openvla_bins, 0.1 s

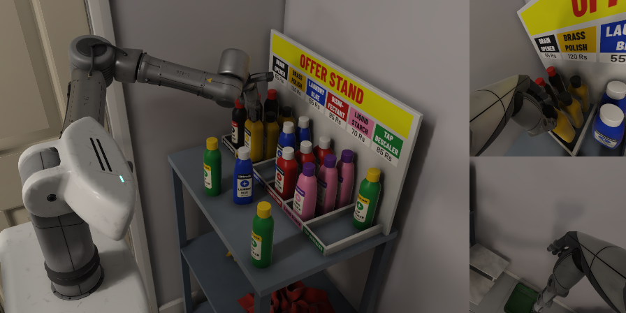R 387 224 363, -1 82 58, 89 -25 37, 104, tips 9 -10 133, 25 112 135, 7 113 135, -11 113 131. L 58 -127 1308, 18 81 56, -6 58 -81, 22, tips 15 -31 134, 26 -69 135, 7 -70 135, -12 -47 60. Base. Camera 826, 0 -82 -58

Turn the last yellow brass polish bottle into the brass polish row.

128 128 128 128 128 128 255 128 128 128 128 128 128 128 128 128 128 128 128 128 131 130 128 127 128 18 128 128 128 127 129 128 128 128 128 128 128 128 128 128 128
